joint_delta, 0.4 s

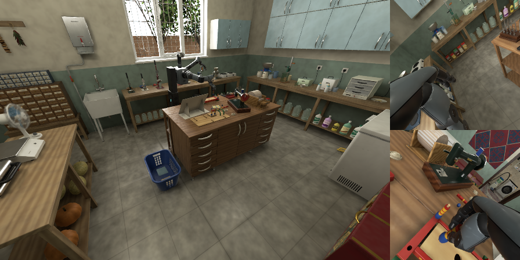R joints 19 84 -25 113 -132 102 -68, 448 -416 163, -1 -2 -100, 12 -99 2, 5, tips 17 35 123, 24 55 124, 6 57 124, -14 43 57. L joints 60 52 -29 110 54 -100 50, 618 174 410, 0 0 -100, -100 0 0, 96, tips 17 13 122, 29 -106 123, 6 -107 125, -18 -107 121. Torso joints 702. Base. Camera -998 -2328 895, 41 74 -53, 87 -50 -2

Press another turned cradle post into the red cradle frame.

R614411389469440501472495t503529487i499487495m500481488r500499500 B500500500
